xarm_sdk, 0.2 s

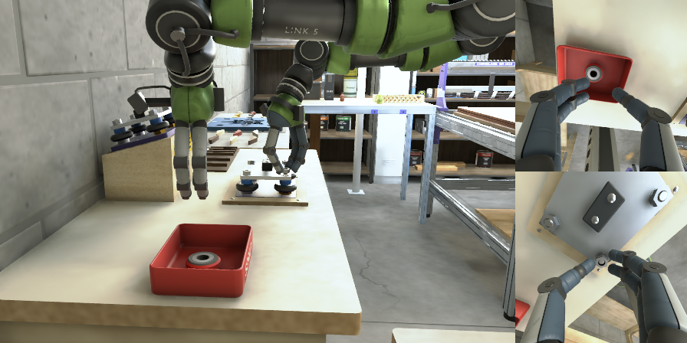R 546 6 74, 0 -1 -100, -47 -88 1, 18, tips 0 -17 145, 12 19 147, -12 17 146. L 562 366 126, 0 0 -100, 38 -93 0, 32, tips 0 25 145, 12 -25 146, -12 -25 147. Base. Camera 259 896 291, 36 -90 -24, -93 -37 0
right.set_servo_cartesian([546.4, 6.5, 73.6, 179.5, -0.2, -28.2])
right.set_gripper_position(121)
right.move_thumb(0.0, -17.1, 145.2)
right.move_index(11.5, 19.0, 146.5)
right.move_middle(-11.5, 16.8, 146.4)
left.set_servo_cartesian([562.0, 366.3, 125.5, 179.7, 0.0, 22.0])
left.set_gripper_position(218)
left.move_thumb(0.0, 24.8, 144.9)
left.move_index(11.5, -24.5, 146.5)
left.move_middle(-11.5, -24.8, 146.5)
base.move(0.0, 0.0, 0.0)

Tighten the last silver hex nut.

right.set_servo_cartesian([546.0, 8.1, 74.2, 179.6, 0.0, 5.6])
right.set_gripper_position(120)
right.move_thumb(0.0, -17.9, 145.2)
right.move_index(11.5, 18.0, 146.5)
right.move_middle(-11.5, 16.9, 146.5)
left.set_servo_cartesian([562.2, 366.3, 125.3, 179.8, 0.1, 22.0])
left.move_thumb(0.0, 24.9, 144.9)
left.move_index(11.5, -25.0, 146.4)
left.move_middle(-11.5, -24.6, 146.5)
base.move(0.1, 0.0, 0.0)
